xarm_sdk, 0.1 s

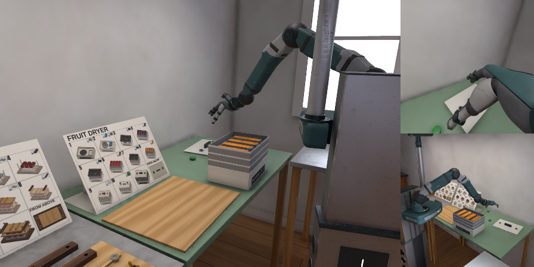R 466 607 232, -6 64 -76, 93 31 18, 96, tips 15 -12 123, 24 106 124, 6 106 125. Base. Camera -1017 296 548, 94 24 -26, 25 -97 2
arm.set_servo_cartesian([465.7, 607.1, 232.2, 166.6, -38.2, 116.5])
arm.set_gripper_position(850)
arm.move_thumb(14.7, -11.8, 123.1)
arm.move_index(23.6, 105.7, 124.3)
arm.move_middle(6.5, 106.3, 125.5)
base.move(0.0, 0.0, 0.0)

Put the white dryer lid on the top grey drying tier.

arm.set_servo_cartesian([465.0, 607.6, 232.2, 166.5, -38.1, 116.4])
arm.move_thumb(14.8, -12.0, 123.2)
arm.move_index(23.7, 105.9, 124.3)
arm.move_middle(6.8, 105.9, 125.5)
base.move(59.3, 2.4, 5.0)
